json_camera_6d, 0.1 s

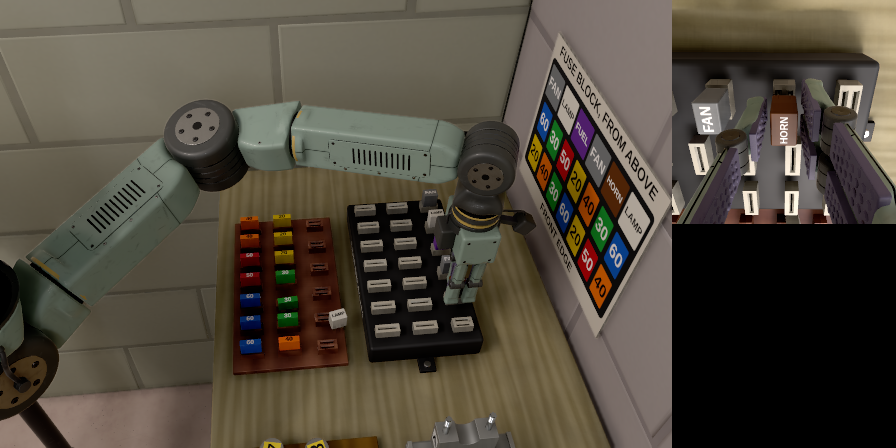R 182 89 939, -1 69 73, 10 72 -68, 24. Base. Camera 823, 1 -69 -73
{"arm": {"position": [0.182, 0.089, 0.939], "rotation": [0.995, -0.066, 0.079, 0.102, 0.724, -0.682], "gripper": 0.024}, "base": [0.000, 0.000, 0.000]}

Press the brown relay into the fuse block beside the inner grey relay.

{"arm": {"position": [0.182, 0.088, 0.938], "rotation": [0.995, -0.066, 0.078, 0.102, 0.723, -0.683], "gripper": 0.031}, "base": [0.000, 0.000, 0.000]}
